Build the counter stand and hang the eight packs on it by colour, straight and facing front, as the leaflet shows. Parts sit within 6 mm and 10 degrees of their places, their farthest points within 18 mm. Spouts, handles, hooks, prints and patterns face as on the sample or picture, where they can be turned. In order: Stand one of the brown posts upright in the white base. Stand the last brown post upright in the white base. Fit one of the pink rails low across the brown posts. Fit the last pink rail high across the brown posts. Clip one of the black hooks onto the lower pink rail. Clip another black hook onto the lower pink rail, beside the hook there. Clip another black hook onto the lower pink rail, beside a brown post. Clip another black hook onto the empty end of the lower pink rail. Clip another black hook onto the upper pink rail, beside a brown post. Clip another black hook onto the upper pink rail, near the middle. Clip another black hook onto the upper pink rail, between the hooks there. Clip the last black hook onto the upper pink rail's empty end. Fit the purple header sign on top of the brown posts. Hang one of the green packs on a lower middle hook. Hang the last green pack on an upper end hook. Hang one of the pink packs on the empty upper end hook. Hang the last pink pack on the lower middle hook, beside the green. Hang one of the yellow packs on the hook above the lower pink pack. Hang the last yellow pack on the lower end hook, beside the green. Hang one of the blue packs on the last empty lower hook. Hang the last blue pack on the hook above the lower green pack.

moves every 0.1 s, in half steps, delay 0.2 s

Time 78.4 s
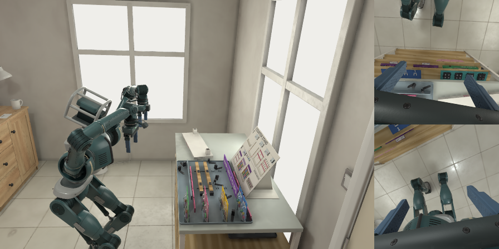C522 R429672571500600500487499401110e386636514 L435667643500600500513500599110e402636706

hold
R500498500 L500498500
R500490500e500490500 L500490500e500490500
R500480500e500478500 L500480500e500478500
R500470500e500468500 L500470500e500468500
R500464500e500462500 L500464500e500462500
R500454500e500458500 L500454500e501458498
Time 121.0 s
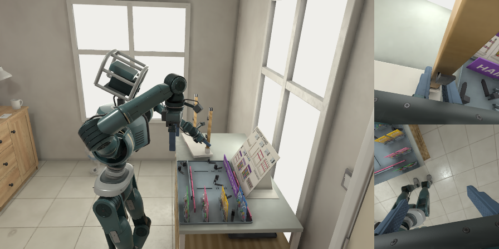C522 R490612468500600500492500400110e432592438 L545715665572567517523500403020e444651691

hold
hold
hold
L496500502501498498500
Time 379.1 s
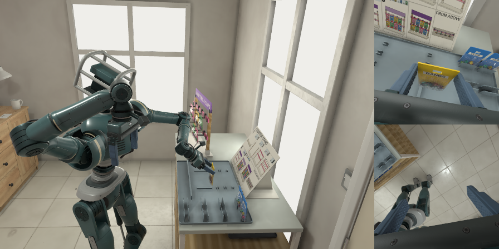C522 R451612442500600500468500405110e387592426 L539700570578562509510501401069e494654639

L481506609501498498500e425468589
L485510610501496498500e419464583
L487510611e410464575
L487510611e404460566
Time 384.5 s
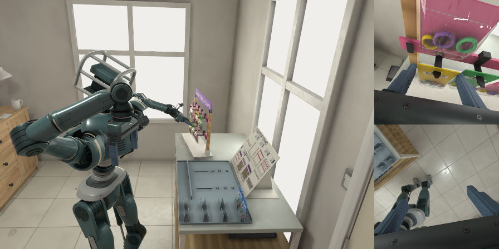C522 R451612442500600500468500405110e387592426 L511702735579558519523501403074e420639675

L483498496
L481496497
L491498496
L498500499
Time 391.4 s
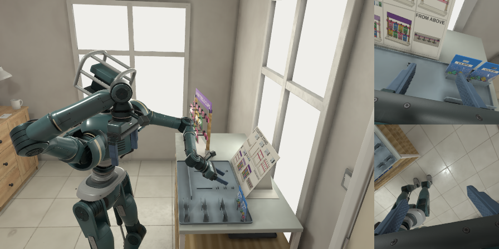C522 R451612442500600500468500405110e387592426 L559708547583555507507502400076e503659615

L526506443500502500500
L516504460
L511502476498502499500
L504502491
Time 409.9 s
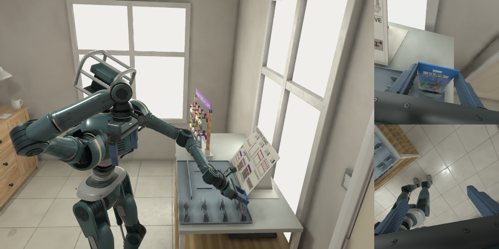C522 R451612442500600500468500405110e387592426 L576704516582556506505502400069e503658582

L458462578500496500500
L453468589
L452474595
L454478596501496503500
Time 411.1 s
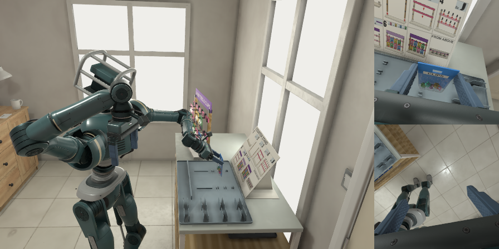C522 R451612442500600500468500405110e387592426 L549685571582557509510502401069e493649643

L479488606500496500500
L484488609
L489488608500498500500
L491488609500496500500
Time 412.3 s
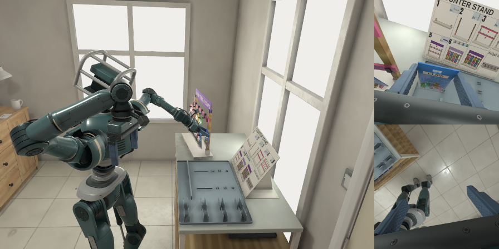C522 R451613442500600500468500405110e387592426 L534677638581558514517501401069e430627676

L439486589502496501500
L438484586e408454466
L442486589500498500500e423450461
L444488592500498500500e442434457
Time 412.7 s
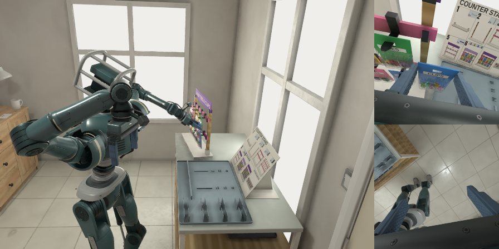C522 R451612442500600500468500405110e387592426 L521673657580558516518502402069e407618670

L449488596500496500500e469420456
L456488596e499414458
L463490600500498500500
L465490604500498500500
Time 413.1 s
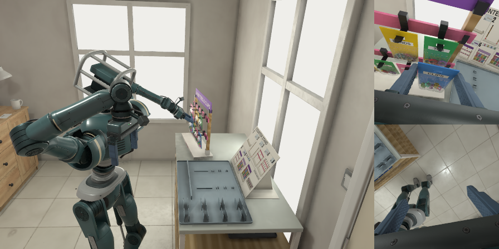C522 R451612442500600500468500405110e387592426 L510670677580558517520502402069e400602661

L469492602500498500500
L474492598500496500500e557464494
L489494586e554484505
L505496573e551498514
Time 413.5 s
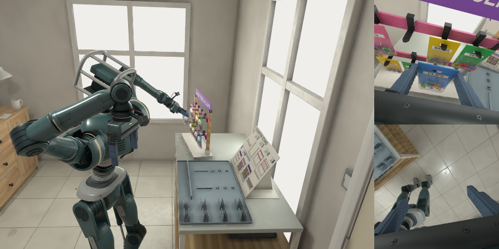C522 R451612442500600500468500405110e387592426 L502668699579558518521502402069e411588657

L522500550e544508517
L531502530e536510514
L529502514
L522500507
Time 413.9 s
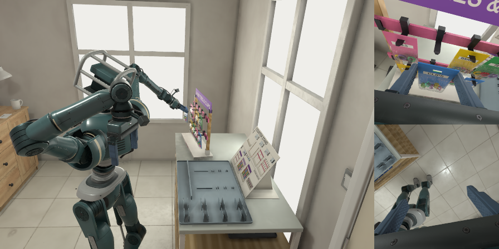C522 R451612442500600500468500405110e387592426 L504668712579558519522502403069e421589660

hold
hold
hold
L503500499
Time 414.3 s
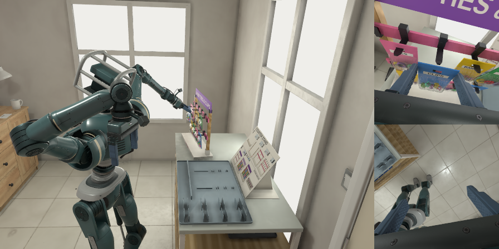C522 R451612442500600500468500405110e387592426 L508668714579558519522502403069e423590661

L507500500
L513502502
L517502504499500497500
L520502506
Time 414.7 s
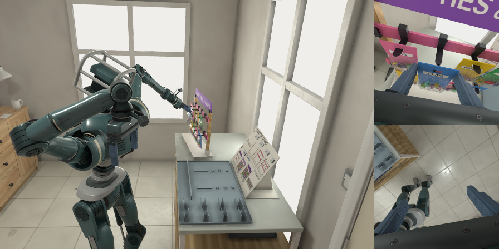C522 R451612442500600500468500405110e387592426 L509668714579558519523502403069e424590661

L521504504
L519506503
L515506503
L511504502
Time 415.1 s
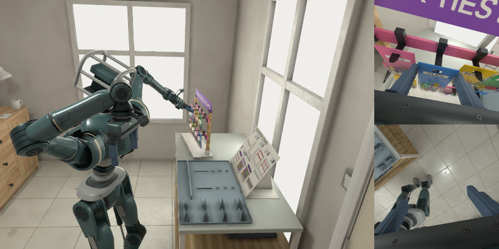C522 R451612442500600500468500405110e387592426 L513669715580557519522501403069e427592663

L506502502
hold
hold
L500500500
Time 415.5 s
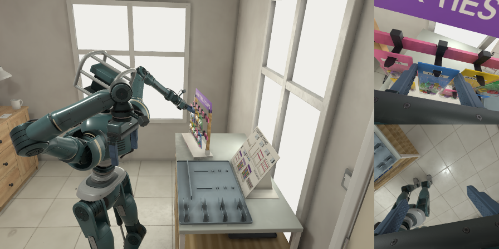C522 R451612442500600500468500405110e387592426 L515669715580557519522501403069e428593663

hold
L500500500500500500510
L500500500500500500505
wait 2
L497500501
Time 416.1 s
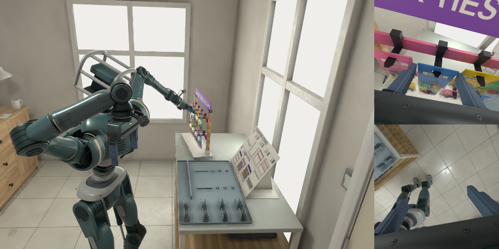C522 R451612442500600500468500405110e387592426 L515669715580557519523501403074e428593663

L489500498
L482498495501500503500
L486498496
hold
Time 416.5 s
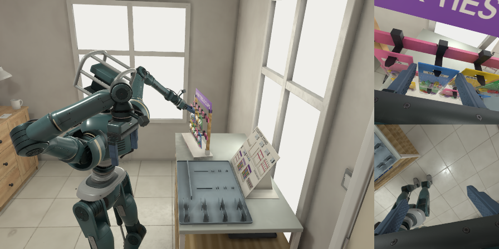C522 R451612442500600500468500405110e387592426 L514669715580557519523502403074e426592663

hold
L499500502
L499500502500500500482
hold
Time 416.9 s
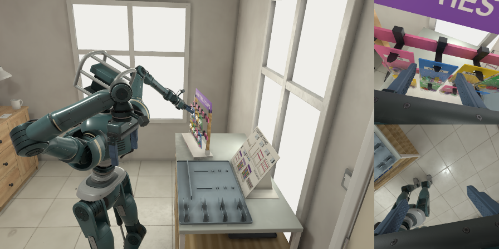C522 R451612442500600500468500405110e387592426 L513669715579558519523502403074e426592662

L503500499
L507500500
L511502502
L512502503
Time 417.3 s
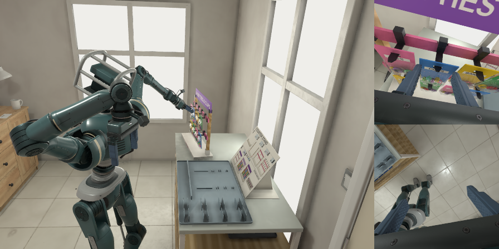C522 R451612442500600500468500405110e387592426 L513669715579558519523502403056e427592662

L515502503
hold
hold
hold
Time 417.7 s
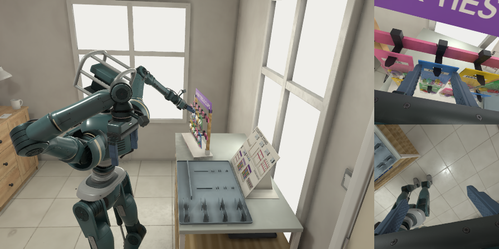C522 R451612442500600500468500405110e387592426 L516669715579558519522502403056e429593663

hold
hold
hold
hold
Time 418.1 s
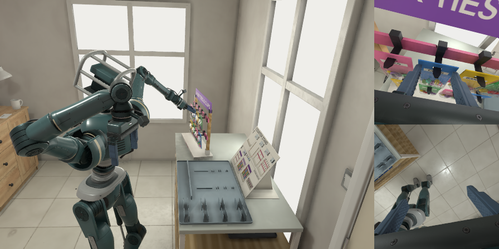C522 R451612442500600500468500405110e387592426 L515669715579558519522502403056e429593663

hold
hold
hold
hold
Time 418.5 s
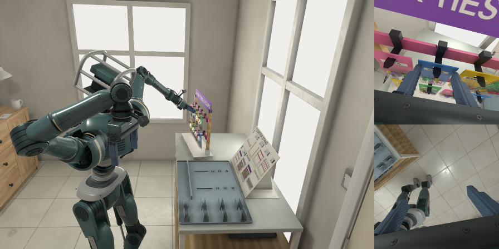C522 R451612442500600500468500405110e387592426 L515669715579558519522502403056e429593663

hold
hold
L496496499
L489492498
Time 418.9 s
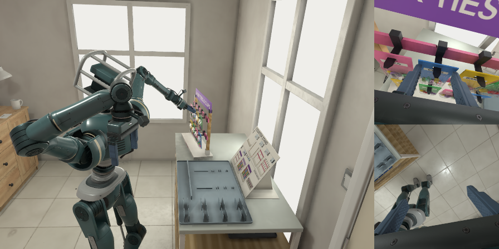C522 R451612442500600500468500405110e387592426 L515669715579558519523502403056e429593663

L474488495
L459486490500500500540
L442486486500500500540
L432490484500500500540e456478476
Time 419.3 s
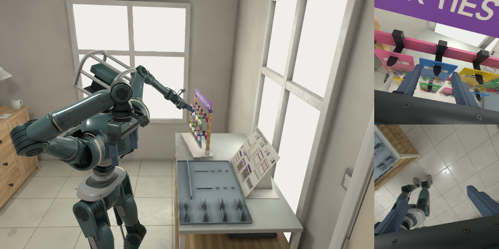C522 R451612442500600500468500405110e387592426 L512668714579558520523502403056e425590661

L428494482498500499540
L428498482500500500535
L436502484499502502500e468484479
L447504487e534460474
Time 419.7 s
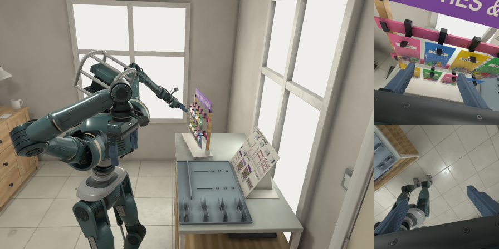C522 R451612442500600500468500405110e387592426 L497666711579558520523501403089e414586656

L465502491500500500500e564456475
L479500498e546474485
L488500500e516492494
hold
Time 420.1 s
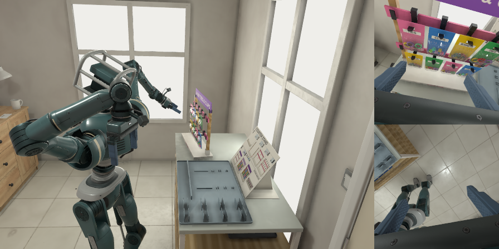C522 R451612442500600500468500405110e387592426 L487666708579558519523502403110e421579651

hold
hold
hold
hold
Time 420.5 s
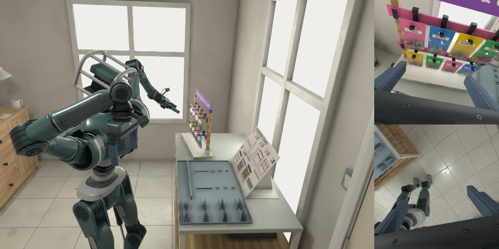C522 R451612442500600500468500405110e387592426 L486666708579558519522502403110e421579651

hold
hold
hold
hold
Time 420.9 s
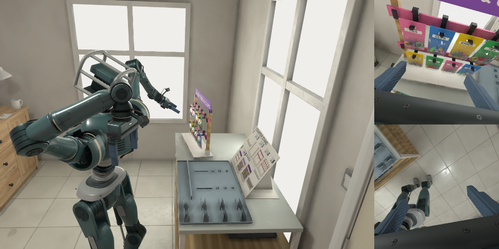C522 R451612442500600500468500405110e387592426 L486666708579558519522502403110e421579651

hold
hold
hold
hold
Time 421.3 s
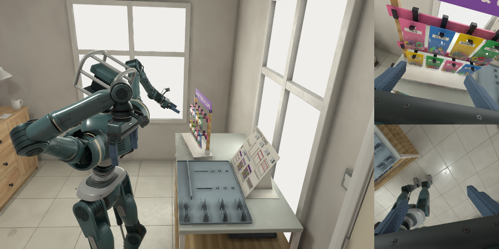C522 R451612442500600500468500405110e387592426 L486666708579558519523502403110e421579651

done
